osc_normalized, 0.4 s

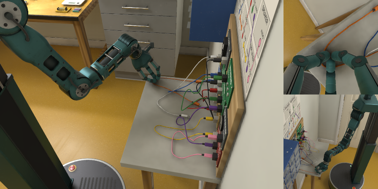R 441 322 19, 53 -11 -84, 25 -93 27, 5, tips 0 -11 153, 9 5 153, -10 6 153. Camera 446 -540 746, -6 72 -69, 100 2 -6

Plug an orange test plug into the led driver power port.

[0.198, -0.075, 0.188, -0.028, -0.207, 0.062, 0.84, 0.000, 0.009, -0.009, 0.021, 0.014, -0.005, -0.015, 0.006, -0.007]
